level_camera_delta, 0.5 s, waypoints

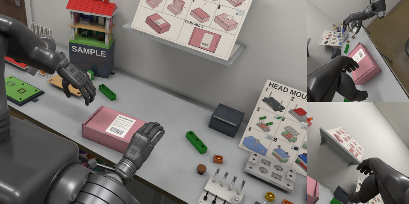R 75 644 705, 54 33 77, 14 -94 30, 70, tips 15 4 124, 21 89 125, 4 89 126, -12 89 122, -27 89 109. L -202 638 876, 9 98 18, -93 2 37, 70, tips 14 -4 124, 21 -89 125, 4 -89 125, -12 -90 121, -27 -92 108. Base. Camera 793, 7 58 81, 99 -13 0

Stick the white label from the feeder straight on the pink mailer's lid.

R500501500500500500501t500500500i500500500m500500500r500499500l500503499 L487499505500500501500t500500500i500500500m500500500r500500500l500501500 B500500500
